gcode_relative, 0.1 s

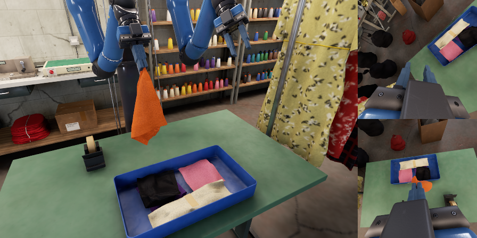R 503 -78 395, 60 4 -80, 7 -100 0, 2. L 601 216 436, 64 0 -77, -62 -58 -52, 36. Base. Camera 1112 -232 548, -79 36 -49, 42 91 -1

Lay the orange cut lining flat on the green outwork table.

T1 G91 G1 X0.0 Y0.0 Z0.0 A0.0 B0.0 C0.0 S3.5
